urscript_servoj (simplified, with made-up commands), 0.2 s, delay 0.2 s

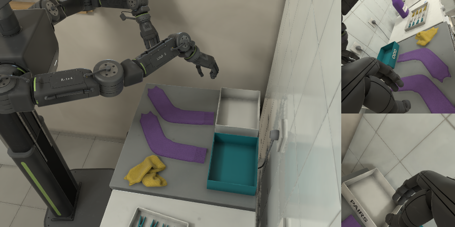R joints 82 -12 -81 35 47 -61 50, 691 94 270, 4 0 -100, 100 7 4, 24, tips 12 21 104, 18 58 106, 4 58 105, -10 58 102, -24 60 92. L joints 29 68 -26 113 96 -69 -36, 450 267 270, 2 -4 -100, -42 91 -4, 24, tips 12 -21 104, 17 -57 105, 4 -58 105, -10 -59 102, -23 -60 92. Torso joints 882. Base. Camera 617 -899 1160, -5 66 -75, 100 1 -6
right: servoj([1.4253, -0.2100, -1.4113, 0.6032, 0.8248, -1.0663, 0.8684])
right: rq_move(180)
right: set_thumb([0.012, 0.021, 0.104])
right: set_index([0.018, 0.058, 0.106])
right: set_middle([0.004, 0.058, 0.105])
right: set_ring([-0.010, 0.058, 0.102])
right: set_little([-0.024, 0.060, 0.092])
left: servoj([0.5039, 1.1845, -0.4499, 1.9662, 1.6771, -1.2016, -0.6322])
left: rq_move(181)
left: set_thumb([0.012, -0.021, 0.104])
left: set_index([0.017, -0.057, 0.105])
left: set_middle([0.004, -0.058, 0.105])
left: set_ring([-0.010, -0.059, 0.102])
left: set_little([-0.023, -0.060, 0.092])
set_torso([0.882])
set_base([0.000, 0.000, 0.0000])

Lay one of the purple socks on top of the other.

right: servoj([1.4141, -0.2151, -1.4084, 0.5912, 0.8150, -1.0551, 0.8665])
right: rq_move(178)
right: set_thumb([0.012, 0.021, 0.105])
right: set_little([-0.023, 0.060, 0.092])
left: servoj([0.4942, 1.1816, -0.4569, 1.9629, 1.6695, -1.1892, -0.6392])
left: rq_move(180)
left: set_index([0.017, -0.058, 0.105])
left: set_ring([-0.010, -0.058, 0.102])
left: set_little([-0.023, -0.061, 0.092])
set_torso([0.839])
set_base([0.000, 0.000, 0.0001])
